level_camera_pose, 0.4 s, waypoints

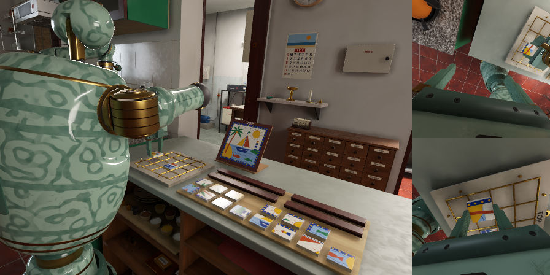R -219 352 1022, 1 100 0, 65 -1 76, 51. L -454 118 1090, 0 100 0, 85 0 -53, 110. Base. Camera 413, 1 26 97, 100 -6 0
R445588506501600500565499576051 L386530523500600500585500447110 B500500500

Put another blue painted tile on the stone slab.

R444589507500600501564499577045 L386529523
